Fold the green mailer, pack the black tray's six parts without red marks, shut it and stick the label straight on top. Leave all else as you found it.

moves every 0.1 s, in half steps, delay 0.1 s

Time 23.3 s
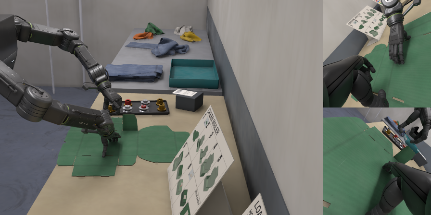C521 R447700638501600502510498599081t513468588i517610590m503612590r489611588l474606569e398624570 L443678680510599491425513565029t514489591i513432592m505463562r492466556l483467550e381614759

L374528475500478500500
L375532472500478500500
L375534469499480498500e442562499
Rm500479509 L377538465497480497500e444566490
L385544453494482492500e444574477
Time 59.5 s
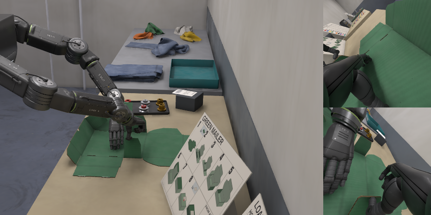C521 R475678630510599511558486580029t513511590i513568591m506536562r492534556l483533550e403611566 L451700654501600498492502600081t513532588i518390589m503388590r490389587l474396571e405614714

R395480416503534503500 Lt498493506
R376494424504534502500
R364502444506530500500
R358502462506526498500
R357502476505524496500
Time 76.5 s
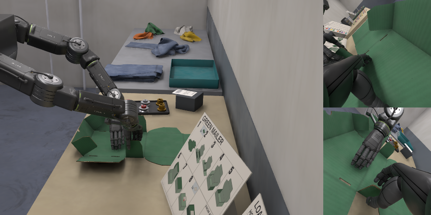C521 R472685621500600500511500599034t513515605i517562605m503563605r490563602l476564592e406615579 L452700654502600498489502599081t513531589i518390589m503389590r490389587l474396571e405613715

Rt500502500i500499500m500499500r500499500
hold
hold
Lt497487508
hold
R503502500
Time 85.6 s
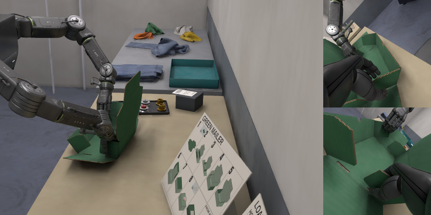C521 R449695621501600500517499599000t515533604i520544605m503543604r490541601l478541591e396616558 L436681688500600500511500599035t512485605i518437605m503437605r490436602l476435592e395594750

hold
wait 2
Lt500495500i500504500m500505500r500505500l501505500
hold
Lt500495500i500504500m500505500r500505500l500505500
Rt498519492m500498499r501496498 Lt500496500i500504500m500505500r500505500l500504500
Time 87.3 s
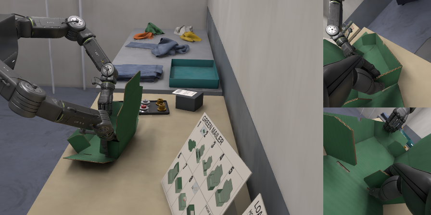C521 R449695621501600500517499599000t515533605i520543605m503543603r490541601l477541591e396616558 L436681688500600500512500599002t513469605i518454605m503455606r490456602l476455592e395594749

Lt501491497i500503499m500502499r500504500l501503500
Lt502482492i499506496m500504497r500502499
L505504496t503476489i499509495m501506497r500503498
L515506490r500504498
R496506498498500494500 L526514481i499510496m501507497l500501500
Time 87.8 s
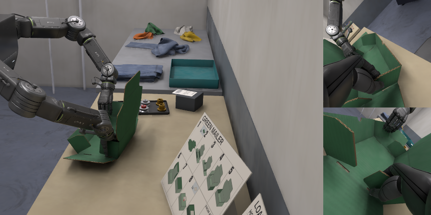C521 R449695621501600500517499599000t514532605i520542605m503542603r490540601l477541591e396616558 L436681688500600500512500599000t513467604i517456605m504456605r489457603l477458592e396594748

R493508498495500478500 L533520477m500507496r501505498
R492508496493502464500 L535526476r502506497
R492506496493502454500 L533530483r502507497
R490504498493500451500t496519492l501499500 L525526489
R487504500493498451500 L515518493
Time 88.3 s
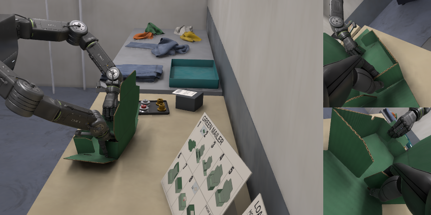C521 R449695621521598496518501598000t514532605i520542605m503543604r490541602l476541591e394613554 L443686685499600500512500599000t513467604i516457604m504456606r489456603l477459592e399600741

R486506502493496451500
R487508500494498450500
R490508498493500448500
R490508495492500447500 Lt502478490i501508497r501508496
R494508492491502455500t499522491i497489494
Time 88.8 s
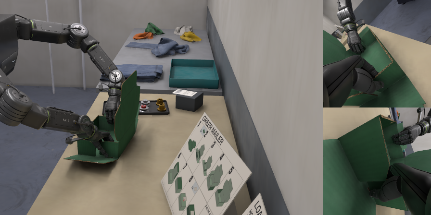C521 R448695621553585492517499599000t512530605i519540604m503542603r490540601l477540591e381625549 L444687684500600500512500599000t513467604i516457604m504456605r489456604l477459592e400601740

hold
Rt500522491i498490495
Rt501523491i499491496
Li499507497r502509496
Rt502522491i502492496l502499499
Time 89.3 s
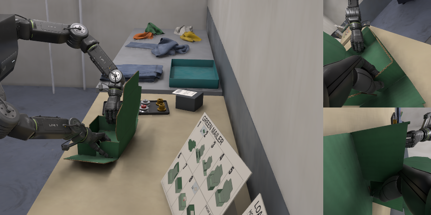C521 R448695620564576489517499599000t511531605i516541604m503542603r490541602l476541592e376630549 L445687684500600500512500599000t513467604i518457605m504456605r489456603l477459592e400601740

Rt501521491i500490495
Lt501483494i499505498m500505498r502507497
L499500498t500494498i500502499m500502499r501502499
Rt501520492m500497499 L499490498499498498500t500501500i500499500m500499500r500499500l500499500
L499450498496496498500i500498500m500498500r500498500l500498500
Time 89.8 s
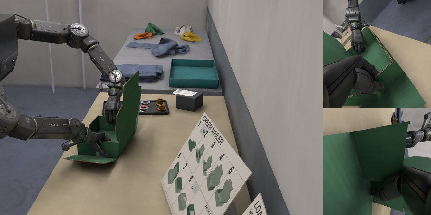C521 R448695620564576489517500599000t512532605i515542604m503543603r490541602l477542591e376630549 L445687684500600500512500599000t513468605i518457605m504456606r489456604l477459592e400601740

L501404502492494499500t500501500i500498500m500498500r500498500l500497500
L502370506487490500500t500501500i500498500m500497500r500497500l500497500
Rt502520492i501490496m501497498l499501500 L506362516483488501500t500505500i500495500m500493500r500497498l500494500
L515380542476482502500t500510500i500488500m500489499r500488499l500483500
L522408570467476501500i500488500m500489499r501491499
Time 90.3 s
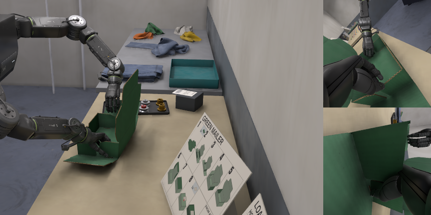C521 R448695620564576489517499599000t512532605i515542604m503542603r490541602l477542591e376630548 L445667685501600493506507600009t513472605i519451605m503450606r489452603l477453592e395589750

L527452597463472500500m500494500r501492500l499490500
L530490616460474499500t500503500i499498500r500496499l500496499
L527528629461476497500
L527552634462480495500
Rl501499500 L524566637464480494500
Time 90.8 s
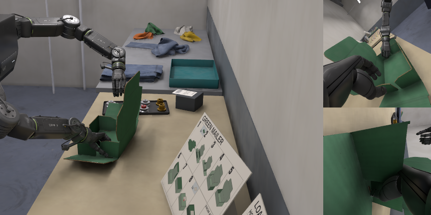C521 R448695620564576489517500599000t512532605i515542605m504542603r490541602l477542591e376630549 L451661705504595468489532594026t513480605i518441605m503441606r489441602l477439591e385599760

L520576629466482494500
L515596595475486495500
L507612555485490497500
L498590520
L495554504
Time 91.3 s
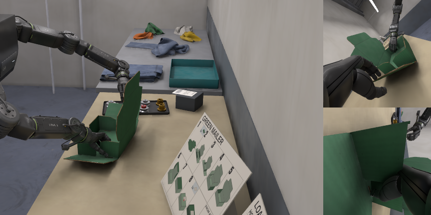C521 R448695620564576489517500599000t512532605i515542605m504542603r490541602l478542591e376630549 L455679725510586451482550584026t513480605i518442605m503441606r489441602l477439591e388618749

hold
hold
Rt503520492i501491496m500496498 L497500497500500500500
hold
hold
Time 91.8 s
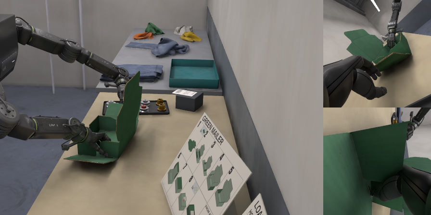C521 R448695620564576489517500599000t512532605i516542605m504542603r490541602l478542591e376630549 L455683725511586450481551584026t513480605i518442605m503441606r489441602l477439591e389620746

L493504488493500498500t500504500i500496500m500496500r500496500l500496500
L488504476489500496500t500509500i500490500m500490500r500491500l500492500
L485486463496502498500t500514500i500485500m500486500r500487501l500486500
L482462457510504502500t500516500i500484500m500484500r500485501l500485498e471440574
L481440446522504505500r500489500l500490498
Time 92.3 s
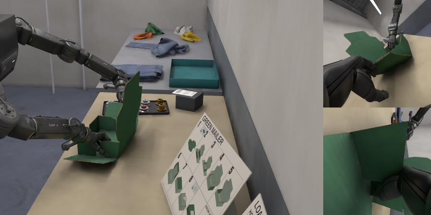C521 R448695620564576489517500599000t512532605i516542605m504542603r490541602l478542591e376630549 L454682720511585449482552583053t512493605i518427605m503427606r489427603l477425591e386618751

L477430433528506505500
L474430417531506505500
L475434406534506506500
L472444393534510506500
L469454377532514504500m500499499
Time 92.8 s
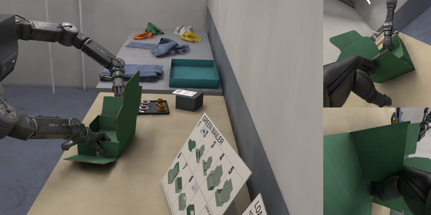C521 R448695620564576489517500599000t512532605i516542605m504542603r490541602l478542591e376630548 L449670704505595469484532593065t512500605i518422605m503422606r489421602l477420590e384600760

Rt504520492m500496497r500496498l499499500 L471472375528520502500
L478494387525524502500
L485518408521524500500
L489538425518522500500
L494552443516520500500i501494500
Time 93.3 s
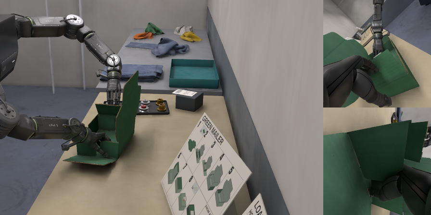C521 R448695620564576489517500598000t513532605i516543605m503542603r489540601l477541591e376630548 L445669684501599486498514599063t512500605i517427606m503421605r489421602l477420590e395593750

L495564460516520500500m500500501
L499568477513518502500i501493499
L502568493511516504500i500494499
L506564508509512511500i500498500
L510558518507508518500i500502500
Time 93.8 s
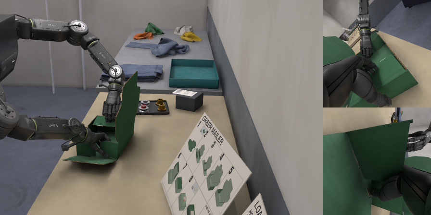C521 R448695620564576489517500598000t513532605i516543605m503542603r489540601l477541591e376630548 L445682679497600494510506599067t512500605i518418605m503421605r489421602l477420590e401600739

L509554524505506525500i500503500
L508550525506506529500m500502500
L504540520505504525500
L502526512503502516500
Lm500502500r501501500
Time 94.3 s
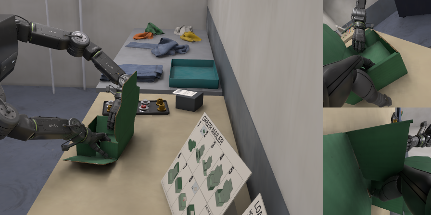C521 R448695620564576489517500598000t513532605i516543605m503542603r489540601l477541591e376630548 L447691683480598497513506599066t512500605i518421605m503420605r489420602l477420590e403610728

Rt502519493 L498504504
Lm500502500
Lr500502501
Lt501495499i500506500m500499500r499500500l500501501
Lt503482499i500514500
Lt503476501i500503501l501500500
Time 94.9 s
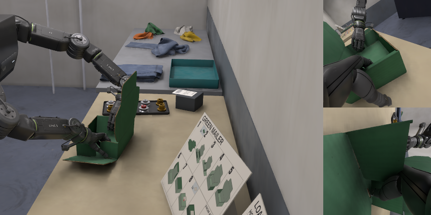C521 R448695620564576489517500598000t513532605i516543605m503542603r489540601l477541591e376630549 L447691683479598497513506599062t513496605i518423605m503420605r489420602l477420590e403610727

Lt502480501i500507500m500510500r500509500l499502501
Lt502482499i500511500m500511501r500513500l497501500
Lt501486498i501512500m499509501r498510501
Li502514499m500514498r499514499
Rt501519492 Li502514498m500514497r498514498l499499500
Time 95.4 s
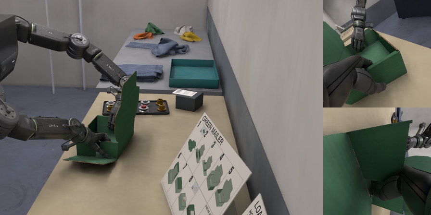C521 R448695620564576489517500599000t513532605i516543605m503542603r489541601l477541591e376630549 L447692683479598498513505599024t516467604i519432606m503430606r488430602l475424591e403611727

Lt500496500i502514498m500513497r498514498
L500500506t500490496i501514497m500513496r499514497
Lt500486496i499514497m500513496r500513497
Lt499484495m501513496
Lt499480493i498510497m501513495
